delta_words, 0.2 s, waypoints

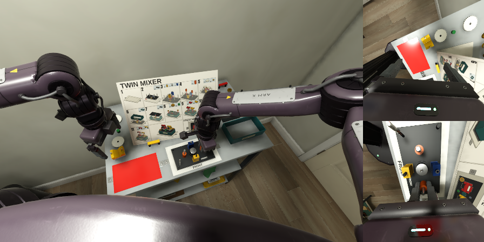R 93 643 296, 0 100 0, -31 0 95, 16. L -250 497 255, 0 100 0, 16 0 99, 110. Base. Head 9 56. Camera 689, 0 83 56, 100 0 0

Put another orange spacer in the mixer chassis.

R down 12 tipaway 0 close 16 L right 0 tipaway 1 B500500500 E499500
